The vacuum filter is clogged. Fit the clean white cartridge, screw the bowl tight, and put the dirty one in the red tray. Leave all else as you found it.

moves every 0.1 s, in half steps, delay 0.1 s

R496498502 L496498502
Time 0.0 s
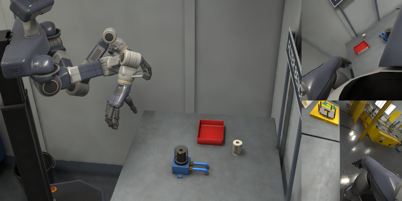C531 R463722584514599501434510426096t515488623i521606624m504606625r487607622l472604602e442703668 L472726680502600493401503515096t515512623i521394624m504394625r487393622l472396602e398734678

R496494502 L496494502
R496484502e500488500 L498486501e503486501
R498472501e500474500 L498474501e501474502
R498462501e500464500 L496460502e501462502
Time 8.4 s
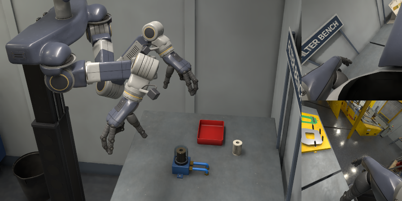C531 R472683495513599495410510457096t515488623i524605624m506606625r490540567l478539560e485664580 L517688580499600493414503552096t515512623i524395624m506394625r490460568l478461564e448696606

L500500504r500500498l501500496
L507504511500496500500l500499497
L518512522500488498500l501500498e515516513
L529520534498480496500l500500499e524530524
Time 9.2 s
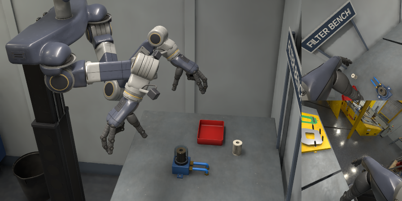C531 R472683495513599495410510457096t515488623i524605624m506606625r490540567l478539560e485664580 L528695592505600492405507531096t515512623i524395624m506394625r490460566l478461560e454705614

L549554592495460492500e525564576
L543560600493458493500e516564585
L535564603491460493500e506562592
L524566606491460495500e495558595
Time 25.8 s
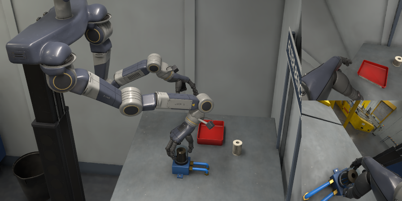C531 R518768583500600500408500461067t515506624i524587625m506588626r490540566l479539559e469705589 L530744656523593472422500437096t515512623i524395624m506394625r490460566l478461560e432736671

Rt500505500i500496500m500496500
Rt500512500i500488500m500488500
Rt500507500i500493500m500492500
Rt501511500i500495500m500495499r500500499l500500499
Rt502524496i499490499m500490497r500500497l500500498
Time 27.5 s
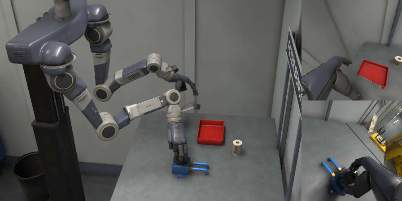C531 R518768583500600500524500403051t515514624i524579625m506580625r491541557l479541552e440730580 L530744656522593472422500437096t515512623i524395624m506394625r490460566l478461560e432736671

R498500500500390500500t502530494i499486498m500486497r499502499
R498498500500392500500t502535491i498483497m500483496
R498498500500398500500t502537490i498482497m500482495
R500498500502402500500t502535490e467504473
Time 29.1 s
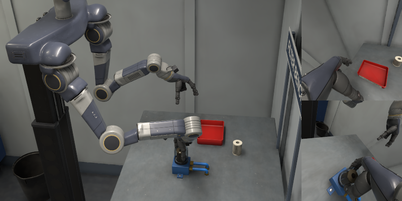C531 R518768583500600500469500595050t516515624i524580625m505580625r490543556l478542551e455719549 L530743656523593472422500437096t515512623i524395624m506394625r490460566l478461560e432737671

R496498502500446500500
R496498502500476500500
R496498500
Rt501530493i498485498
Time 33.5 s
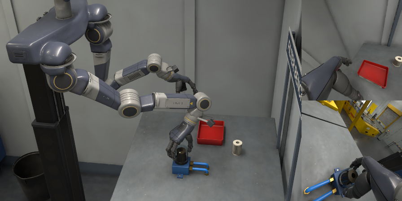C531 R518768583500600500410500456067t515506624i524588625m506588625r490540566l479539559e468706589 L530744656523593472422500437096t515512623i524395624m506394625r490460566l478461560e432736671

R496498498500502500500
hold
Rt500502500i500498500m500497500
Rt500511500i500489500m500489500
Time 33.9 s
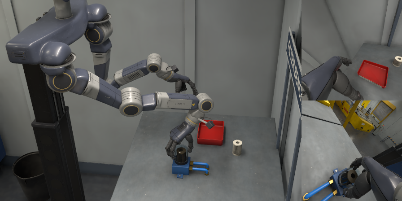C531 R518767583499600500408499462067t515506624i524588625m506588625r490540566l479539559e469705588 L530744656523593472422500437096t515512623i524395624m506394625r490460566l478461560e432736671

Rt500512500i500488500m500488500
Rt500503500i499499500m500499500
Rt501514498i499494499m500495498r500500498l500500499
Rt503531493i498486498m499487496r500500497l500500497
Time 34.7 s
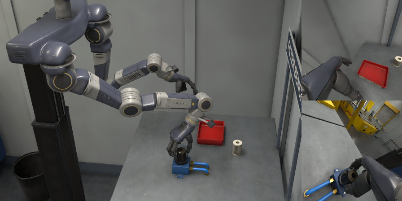C531 R518768583500600500413500451049t515516624i524580625m505580625r490540563l479539556e468706588 L530744656522593472422500437096t515512623i524395624m506394625r490460566l478461560e432736671

R498500498500404500500t503538489i498478496m501480495r500500497
R498500498500394500500t502534491i498480497m501482496r500500497l500500498
R498500498500390500500t502530493i498484498m501485497l500500498
R498500498500390500500t502525495i498486498m500487497r500501497
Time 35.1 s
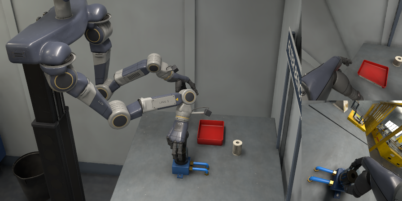C531 R518767583500600500467500406049t515515625i524580625m506579625r490540559l479540553e454719588 L530744656522593472422500437096t515512623i524395624m506394625r490460566l478461560e432736671

R500500498500390502500t501520496i499489498m500489497l500501498
R500500498500390500500t501518497i499490499m500490498
R498500498500390500500t501520497i499489499r500501499
R498500500500390500500t502526495i498487498m500488497l500501500
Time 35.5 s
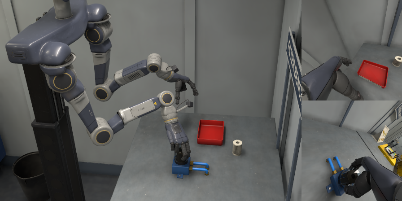C531 R518767583500600500549500413050t514514624i524579625m506579625r490541557l479541551e436731577 L530744656522593472422500437096t515512623i524395624m506394625r490460566l478461560e432736671

R498500500500390500500t503534491i498483497m500484496r499501499
R498500498500394500500t503536491i498482497m500483496r499501499l500501500
R498500498500398500500t503536490i498481497e462506475
R498500500502402500500e485502471
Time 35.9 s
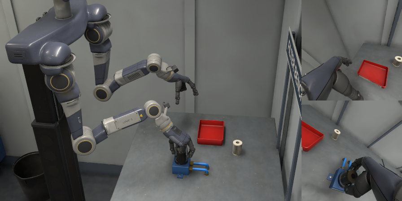C531 R518767583499600499597501476050t515514624i524579625m506579625r490542556l478542551e421736570 L530743656523593472422500437096t515512623i524395624m506394625r490460566l478461560e432736671

R498500500502404500500t503534491i498482497m500484496e507498467
R498500500502400500500t502531492i498484497m501485496r500501500e530494459
R498500500500396500500t502528494i499485498m501487497
R498500500500392500500t502526495i499486498m501488497
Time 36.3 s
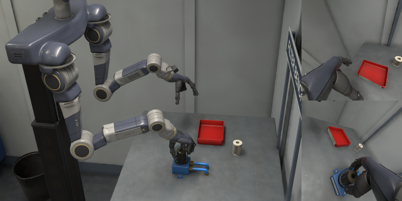C531 R518767583500600500587500549050t514514624i524579625m506579625r490543556l478542551e421735562 L530743656523593472422500437096t515512623i524395624m506394625r490460566l478461560e432736671

R498500500500388502500t502525495i499487498
R498500500500388502500t502523495i498488498m500489497
R498500500500390502500t502523496m500490498
R498500500500390500500t501525495i498487498m500489497
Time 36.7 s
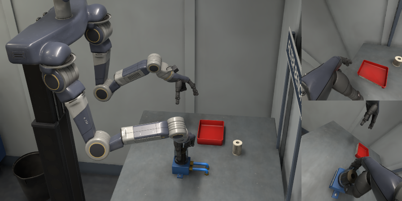C531 R518767583500600499522500597050t515514624i524579625m506579625r490543556l478542551e438729552 L530744656523593472422500437096t515512623i524395624m506394625r490460566l478461560e432737671

R496500500500390500500t501530494i498484498m500486497
R498500500500398502500t501533492i498483497m500485496
R498498500500416502500t502533492m500484496
R498498500500442500500
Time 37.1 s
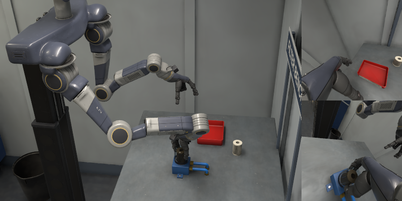C531 R518767583500600500447500585050t514515624i524579625m506579625r490543556l478542551e460715550 L530744656523593472422500437096t515512623i524395624m506394625r490460566l478461560e432737671

R498498500500472500500
Rt502532492m500485496
hold
Rt502531493
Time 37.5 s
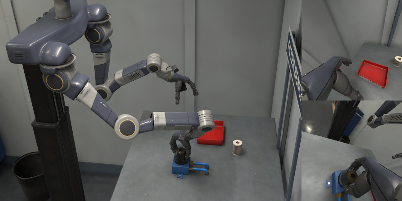C531 R518767583500600500432499573050t514514624i524579625m506579625r490543556l478542551e466710553 L530743656523593472422500437096t515512623i524395624m506394625r490460566l478461560e432737671

Rt501519497i499490499m500491498
Rt500503500i500498500m500498500
Rt500499500i500501500m500501500
Rt500498500i500502500m500502500
Rt500497500i500503500m500503500
Rt500493500i500506500m500506500r500499501l500499501
Rt500493500i499508500m500508500r500500503l500500503
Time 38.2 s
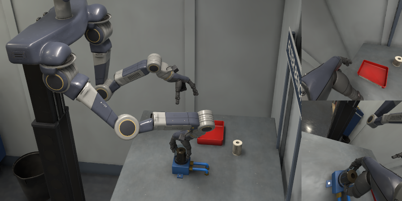C531 R518767583500600500432499573056t515511624i525583625m506582625r490543556l478542551e466710553 L530744656523593472422500437096t515512623i524395624m506394625r490460566l478461560e432737671

Rt500495500i499504500m500504500r500498506l500499504
Rt500499500r500499503l501497504
Rr500497504l501498505
R496500500500510500500i500499500r500499505
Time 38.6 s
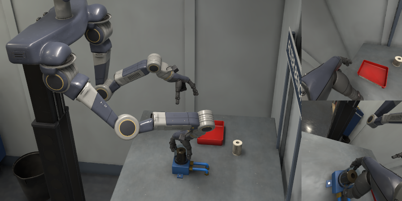C531 R518767583500600500432499573067t514505624i524588625m506587625r490541561l478540555e466710553 L530743656523593472422500437096t515512623i524395624m506394625r490460566l478461560e432737671

R496500500500532500500e476518482
R496500498498560500500r500500502l500500502
R498500498498586498500r500500501
R498500500500602498500
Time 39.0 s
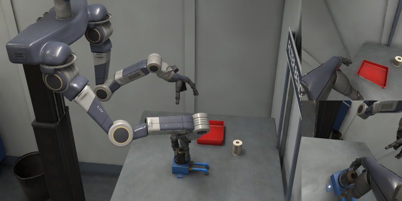C531 R518767583499600499460500592066t514506624i524587625m506587625r490540566l478539559e460714550 L530744656522593472422500437096t515512623i524395624m506394625r490460566l478461560e432736671

R496498500502608500500
R496498500500610500500
R498498500500610500500
R498498502500610500500
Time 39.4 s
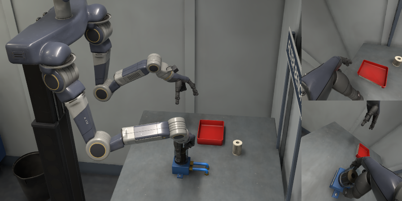C531 R518767583499600500540500592066t514506624i524587625m506587625r490540566l478539560e439729552 L530743656523593472422500437096t515512623i524395624m506394625r490460566l478461560e432736671

R498500502498606500500
R498500502498604498500
R500498502498602498500e456512542
R498498502500600500500e475506538
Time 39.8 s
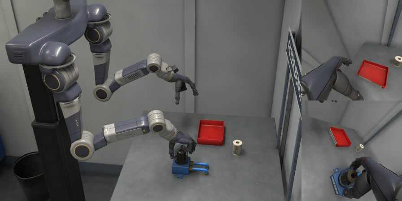C531 R518767583499600500594500534066t514506624i524587625m506587625r490540566l478539560e422735561 L530743656523593472422500437096t515512623i524395624m506394625r490460566l478461560e432736671

R498502502498598500500e497502532
R500502502498600500500e519498532
R500500504498604500500
R498500504498606500500
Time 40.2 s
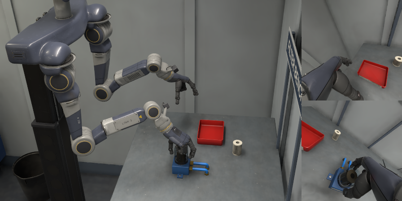C531 R518767583500600501591501459066t514506624i524587625m506587625r490540566l478539560e420736569 L530743656523593472422500437096t515512623i524395624m506394625r490460566l478461560e432737671

R498498504498608500500
R498498504498610502500
R498498504498610502500
R498498504498610502500
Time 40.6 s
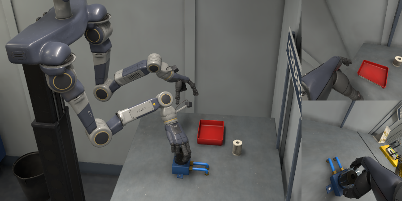C531 R518767583501600501532500405066t514506624i524587625m506587625r490540566l478539560e435732576 L530744656523593472422500437096t515512623i524395624m506394625r490460566l478461560e432736671

R498496504500610502500
R496496502500610502500
R496498502500610502500
R496498500500608502500
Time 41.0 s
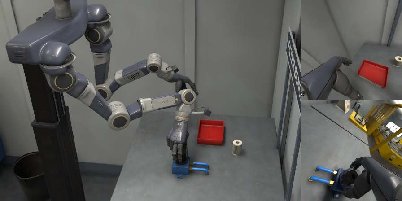C531 R518767583500600500450500413066t514506624i524587625m506587625r490540566l478539560e454720587 L530744656523593472422500437096t515512623i524395624m506394625r490460566l478461560e432736671

R496496500500592500500
R498496500500570500500
R498498498500540500500
R496498498500514500500
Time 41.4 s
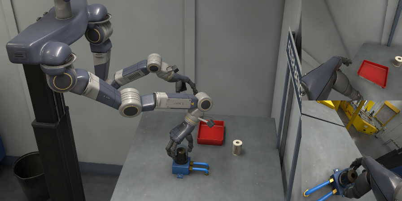C531 R518767583500600500409500459066t514506624i524587625m506587625r490540566l478539560e468706589 L530744656523593472422500437096t515512623i524395624m506394625r490460566l478461560e432736671

hold
hold
Rt501502500i500498500m501498500
Rt501510500i500489500m501489500
Rt500512500i500488500m500488500
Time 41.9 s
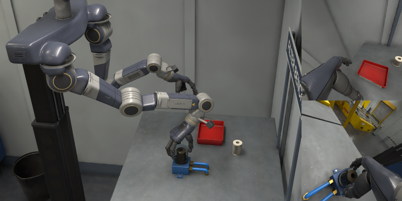C531 R518767583500600500408499461066t515506624i524587625m506587625r490540566l478539560e469705588 L530744656523593472422500437096t515512623i524395624m506394625r490460566l478461560e432736671

Rt500502500i500499500m500499500
Rt501513498i499495499m500495498r500500498l501500499
Rt502530494i498487498m500487496r500500497l501500497
Rt504542488i498479496m499480494
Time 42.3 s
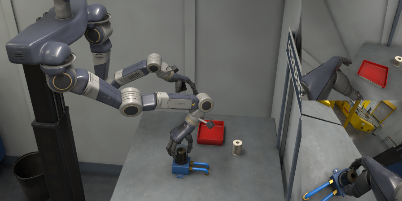C531 R518767583500600500408500461052t515514624i524580625m506580625r490540565l479539559e469705588 L530744656523593472422500437096t515512623i524395624m506394625r490460566l478461560e432736671

R498498498500480500500r500500497
R496498498500456500500t504542486i498476495m499477493r500500497l501501498
R496498496500430498500t504541487l501501498
R498498496500408500500t504539488i499478496m500479494r500500497l501501498
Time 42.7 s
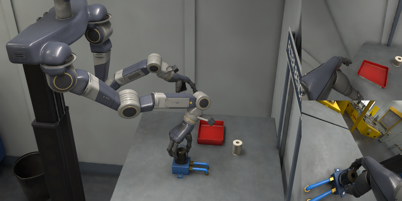C531 R518767583500600500419500441049t515515624i523580625m505579625r490540562l479540556e466708589 L530744656523593472422500437096t515512623i524395624m506394625r490460566l478461560e432736671

R498498498500396500500t503535490i499481497m500482496l500500498
R498498498500394500500t502530493i499484498m501485497r500501497l500500498
R500498498500394500500t502525495i499487498m501488497l500500498
R500498498500394500500t501521496i499489498m501490497r500501498l500501498
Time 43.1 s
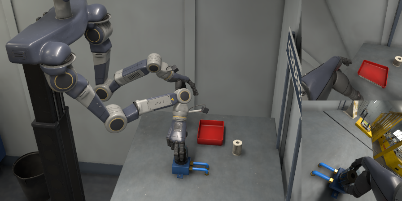C531 R518767583500600500484500401050t515515625i524579626m506579625r490540559l479540553e451722586 L530744656522593472422500437096t515512623i524395624m506394625r490460566l478461560e432736671

R500498498500394500500t501518497i499490499m500491498r500501498
R500500500500394500500t501518497i499491499
R498498500500394500500t502523496i499489499m500490498r500501499l500501499
R498498500500394500500t503531493i499485498m500486497r499502499
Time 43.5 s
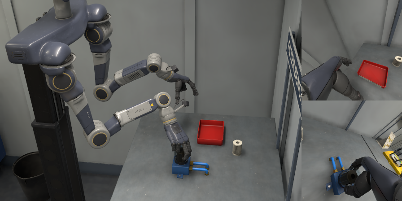C531 R518767583499600500561500420050t514513624i523579625m506579625r490541557l478541552e433733575 L530743656523593472422500437096t515512623i524395624m506394625r490460566l478461560e432736671

R498498500500396500500t503536490i499482496m500483495
R498498500502398500500t503537490
R498496500502400500500t503536491i498482497e476504478
R498496502500402498500t503534491i498483497m500484496e499500472
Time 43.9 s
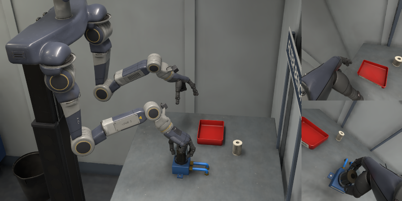C531 R518767583499600500599501487049t515514624i524579625m506579625r490543556l478542551e420736569 L530743656523593472422500437096t515512623i524395624m506394625r490460566l478461560e432736671

R498496500500402498500t503532492i498484497m500485496
R498494500500400500500t502529493i499485498m500487497
R498494502500398500500t502526494i499487498m500488497
R498494502502396500500t501524495
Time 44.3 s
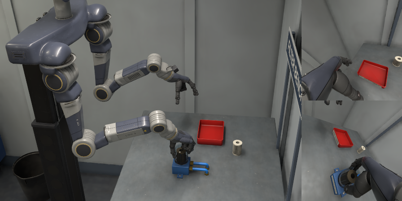C531 R518767583500600499582501558050t515514624i524579625m506579625r490543556l478542551e423735564 L530743656523593472422500437096t515512623i524395624m506394625r490460566l478461560e432737671

R498492500502404500500i499488499m500489498
R496492500502422500500t501523496
R496494500500448500500t501524495
R496498502500476502500t501526495i499486498m500487497
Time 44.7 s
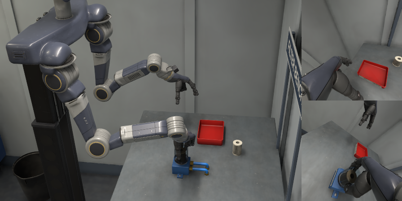C531 R518766583500600500530500595050t515514624i524580626m506579626r490543556l478542551e438730557 L530744656523593472422500437096t515512623i524395624m506394625r490460566l478461560e432737671

hold
R498500500500500500500t502529494i498484497m500485496
hold
R498492500500504500500t503530493 Lt500493501i500510501m500507500
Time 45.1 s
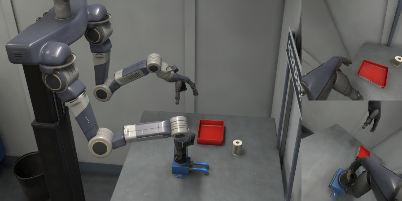C531 R518766583500600500524500597050t515514624i524579625m507579625r490543556l478542551e441729556 L530743656523593472422500437096t515512623i524395624m506394625r490460566l478461560e432737671

R498476500500512500500 Lt500488501i500515501m500512500
R498458500500522500500 Lt500488501i500514500m500512500
R496444500500528500500 Lt500487500i500510500m500512500
R496438500500532500500 Lt500494500m500505500
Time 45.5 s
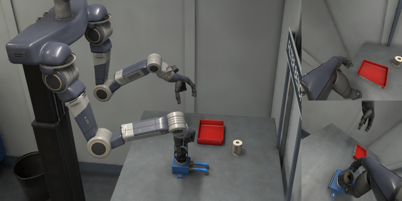C531 R518760583500600500536500593050t515514624i524579625m507579625r490543556l478542551e440730557 L530744656522593472422500437078t515500624i524410625m506406625r490460566l478461560e432737671

R498434498500534500500 Lt500494500m500505500
R495442490500534498500 L495500488500502500500t500496500i500502500m500501500
R488458473499532494500 L491504463498508500500t500489500i500505500m500505500r500499498l501500498
R482476455501532490500t503529494i498486498m499486497 L486506437498514498500t500498500i500501500m500501500r500499500l501500500
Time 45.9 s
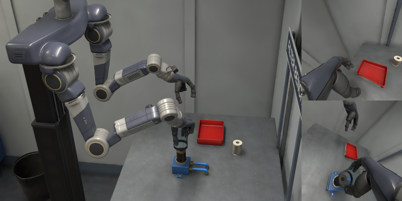C531 R518747582501600500558499581050t515514624i524579625m507579625r490543556l478542551e438731558 L529744654522593472421500438065t515493624i524414626m506411625r490460566l478461560e432737671

R477490442501530486500 L480508413498518498500t500501500i500499500m500502500
R474498434501530484500 L477510402498520498500i500497500r500500501l500500501
R472500430501530484500t502528494i499486498m500487497 L479510398498522498500t500503500
R474500432501530484500 L479510398498522500500
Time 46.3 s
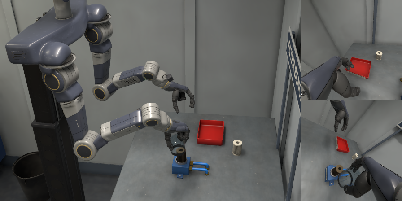C531 R513745568512599499575491565050t516514624i523579625m506578626r490543556l478542551e426734560 L525746634519593467414500450063t515492624i524414626m506413625r490459566l479461560e431737672

R474500432499530484500 L479512400498522500500
R474500434499530484500 L479512400498522498500
R474500434501530484500t501527495m500488497 L479510398496522498500
R474500436501528484500 L479510403496522498500
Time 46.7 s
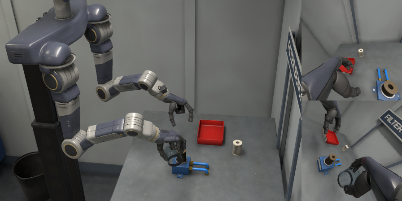C531 R508745553524597495586481546050t516514624i524579625m506578626r490543556l478542551e414736566 L521749611514592464406500465064t515492624i524414626m506413625r490460566l479461560e436737670

R476500438499528484500 L482514415498522498500
R479500446499524486500i499487498 L488518431498518500500
R482500461501518490500t502527494i499486498 L491524447498510500500
R490500477499512494500 L495530462
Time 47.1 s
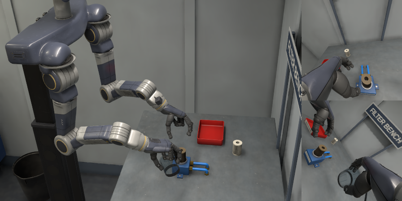C531 R504745540533594490591471529050t515514625i524579625m506578626r490543556l478542551e406736572 L517752593509592461402500479064t515493624i524414626m506413625r490460566l479461560e441736666

R495498490t502529494m500487497 L497536470
Rt502530493i498485497m500486496 L502542476
Rt502531493 L502546480
Rt502530493 L502544482
